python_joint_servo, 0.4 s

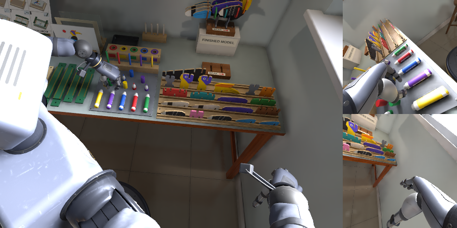R joints 2 127 -25 123 86 -20 39, 436 -427 994, 0 0 -100, 100 0 0, 96, tips 15 -12 123, 21 106 124, 4 106 125, -13 107 122, -28 104 102. L joints 23 79 -43 116 83 -47 -21, 416 315 831, -5 7 -100, -64 77 9, 11, tips 15 -28 125, 15 -65 125, 6 -44 74, -10 -40 66, -21 -39 60. Torso joints 673. Base. Camera 79 -320 1649, 44 34 -83, 69 -72 6
right.servo_j([0.037, 2.214, -0.445, 2.148, 1.508, -0.354, 0.683])
right.gripper.move(0.096)
right.move_thumb(0.015, -0.012, 0.123)
right.move_index(0.021, 0.106, 0.124)
right.move_middle(0.004, 0.106, 0.125)
right.move_ring(-0.013, 0.107, 0.122)
right.move_little(-0.028, 0.104, 0.102)
left.servo_j([0.393, 1.379, -0.745, 2.032, 1.448, -0.815, -0.372])
left.gripper.move(0.011)
left.move_thumb(0.015, -0.028, 0.125)
left.move_index(0.015, -0.065, 0.125)
left.move_middle(0.006, -0.044, 0.074)
left.move_ring(-0.010, -0.040, 0.066)
left.move_little(-0.021, -0.039, 0.060)
torso.move(0.673)
base.move(0.000, 0.000, 0.000)

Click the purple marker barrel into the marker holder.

right.servo_j([0.038, 2.214, -0.446, 2.148, 1.509, -0.353, 0.682])
left.servo_j([0.365, 1.330, -0.772, 1.976, 1.422, -0.787, -0.414])
